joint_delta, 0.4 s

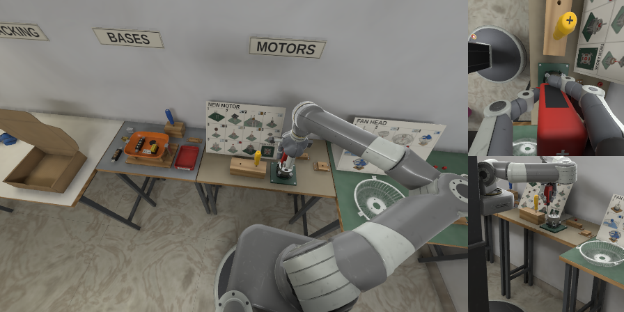R joints 56 87 95 124 129 -110 -83, 504 61 207, 4 3 -100, 99 12 4, 35, tips 0 -21 174, 30 12 175, 0 37 180, -30 13 175. Torso joints 851. Base. Camera 9 175 908, 54 14 -83, 26 -97 0

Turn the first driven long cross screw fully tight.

R500504495500492503499485t500521491i500499500m500466489r500500501
